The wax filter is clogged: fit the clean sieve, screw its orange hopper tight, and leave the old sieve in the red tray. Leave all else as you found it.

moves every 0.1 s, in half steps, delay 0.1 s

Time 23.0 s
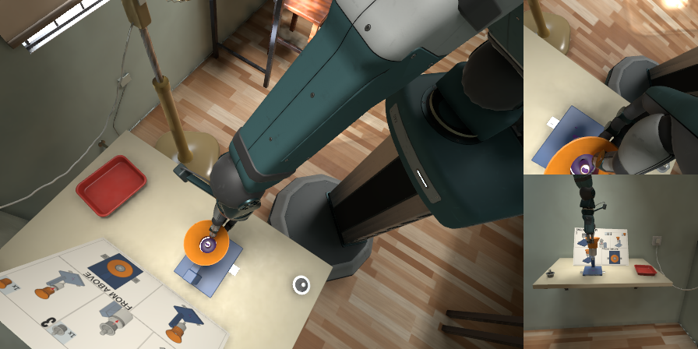C567 R493644278458579457555561557008t515536624i521559625m504559625e548512302

Ri500497501
R500500500500502500500t500504500i500499500m500495500
Rt500501500i500499500m500499500
Rt501508497i500494498m500498499
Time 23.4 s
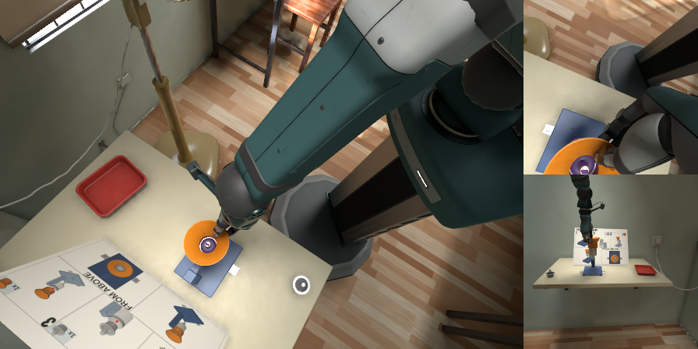C567 R494644277452580464564560547002t515539625i521556626m504556625e549512301

Rt502515494i499489496m500496497
Rt502519492i499487494m501494496
R498500502500496500500t502517493
R492500509500472500500t502518493m500493497
R483500515500446500500m500494498
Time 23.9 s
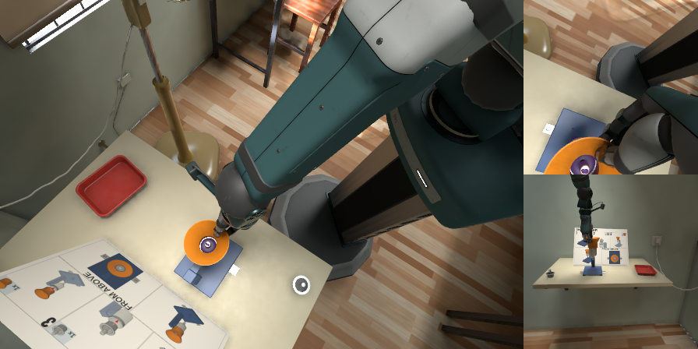C567 R493644277453580462562560550000t515541624i521555625m505555624e548512301

R470500519500418500500
R462500517500398500500
R455500510500388500500
R455500502500386500500
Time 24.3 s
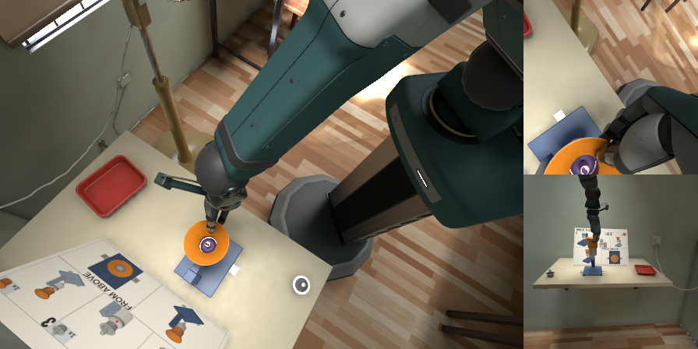C567 R488644280485580442520560577000t515541624i521555625m504555625e545514305

R455500491500386502500
R458500484500388502500
R464500475500388502500
R468500467500386500500
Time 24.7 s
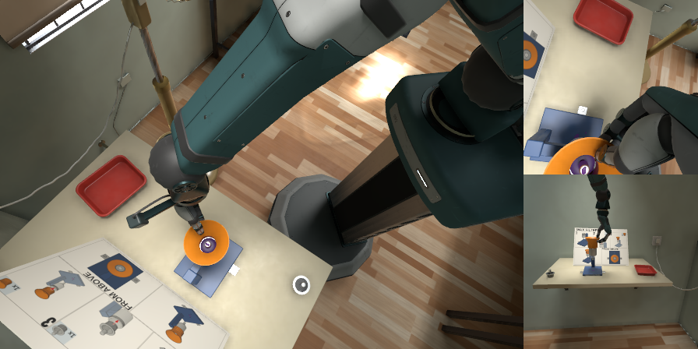C567 R481643278534580450455560566000t515541624i521555625m504555625e539520306

R477500463500386500500
R484500458500388502500
R494500456500388502500
R502498456500386500500
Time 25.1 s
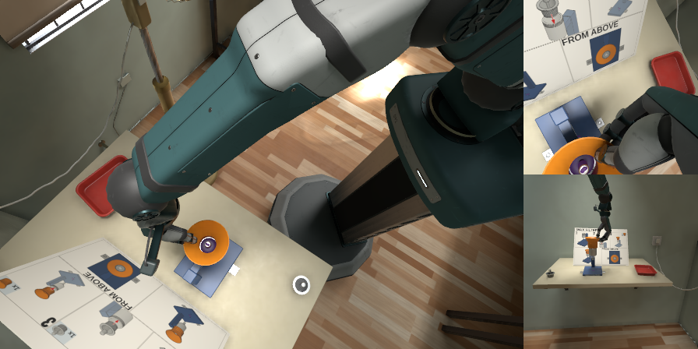C567 R477643271560580492421560510000t515541624i521555625m504555625e534528302

R513500456500388500500
R522500459500388502500
R531498467500388502500
R535500474500386500500
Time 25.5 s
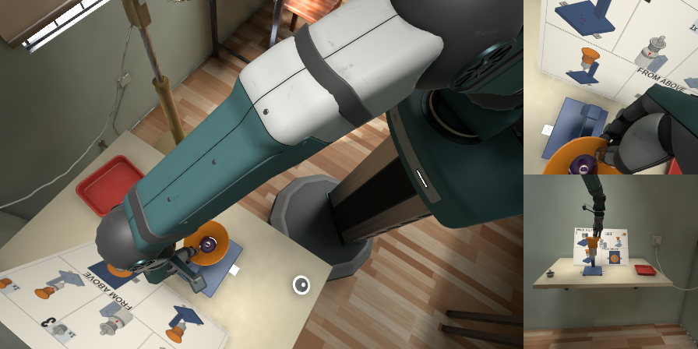C567 R480643264545580539440560448000t515541624i521555625m504555625e535532294

R540500481500386500500
R545500490500388500500
R545500500500388498500
R545500511502388498500
